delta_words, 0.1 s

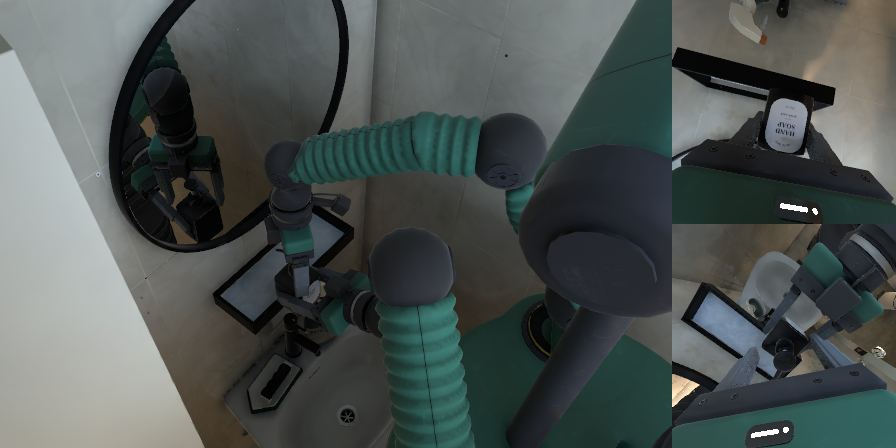R -69 885 624, -1 100 1, 24 1 -97, 88. L -68 941 622, -71 42 56, -62 0 -79, 65. Base. Camera 2218, 0 77 63, 100 0 0

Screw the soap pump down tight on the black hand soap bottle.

R near 1 ccw 26 L up 1 tipaway 0 close 10 B500500500
